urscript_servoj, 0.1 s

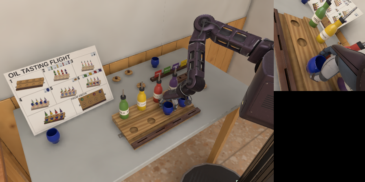R joints 102 11 -128 126 41 -71 123, 411 22 53, 0 -3 -100, 99 15 0, 48, tips 13 9 104, 20 70 105, 5 70 105, -9 35 47, -18 35 43. Torso joints 671. Base. Camera 188 689 766, 39 -64 -66, -86 -52 0
servoj([1.7828, 0.1990, -2.2391, 2.1922, 0.7115, -1.2420, 2.1411])
rq_move(103)
set_thumb([0.013, 0.009, 0.104])
set_index([0.020, 0.070, 0.105])
set_middle([0.005, 0.070, 0.105])
set_ring([-0.009, 0.035, 0.047])
set_little([-0.018, 0.035, 0.043])
set_torso([0.671])
set_base([0.000, 0.000, 0.0000])

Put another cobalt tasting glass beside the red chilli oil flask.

servoj([1.8493, 0.2083, -2.2130, 2.2236, 0.7761, -1.2338, 2.1262])
rq_move(43)
set_thumb([0.013, -0.001, 0.104])
set_index([0.020, 0.079, 0.105])
set_middle([0.005, 0.080, 0.105])
set_ring([-0.009, 0.035, 0.048])
set_little([-0.018, 0.034, 0.045])
set_torso([0.672])
set_base([0.000, 0.000, 0.0001])
